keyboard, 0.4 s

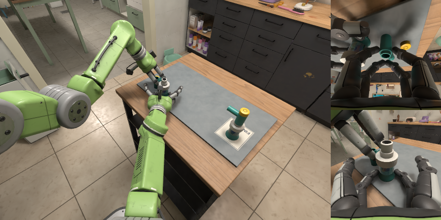R -8 483 545, 12 21 97, 99 1 -12, 126, tips 18 -78 145, 18 74 147, -18 28 150, -18 -25 150. L -28 468 617, 46 87 19, -39 0 92, 26, tips 18 21 147, 18 -22 147, -18 -8 148, -18 6 148. Base. Camera 528, 0 75 67, 100 0 0

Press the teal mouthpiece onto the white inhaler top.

L> r7 x21 thumb 0 -35 -22 index 0 46 -34 middle 0 40 -40 ring 0 -42 -42
